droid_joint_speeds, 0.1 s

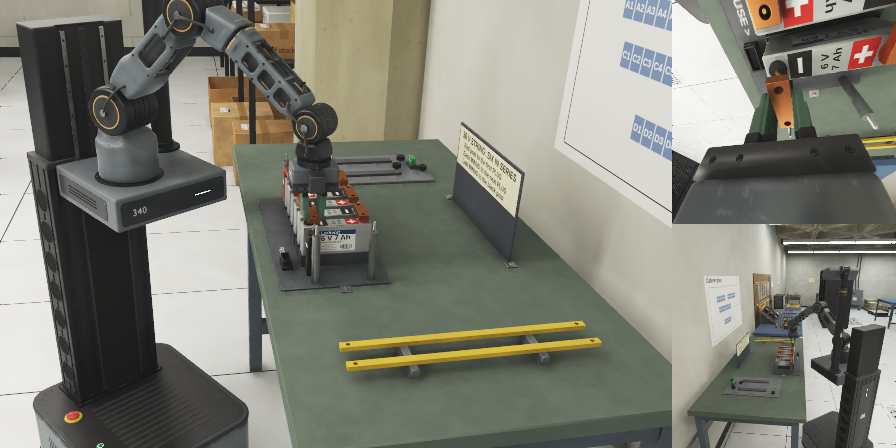R joints -18 36 93 0 52 -129, 534 152 143, 0 0 -100, 55 84 -1, 21. Torso joints 579. Base. Camera 1499 -773 739, -63 65 -42, 71 71 4

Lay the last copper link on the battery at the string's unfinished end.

[0.01, 0.02, -0.01, 0.00, -0.01, -0.01, 1.00, 0.000, 0.000, 0.000, 0.00]
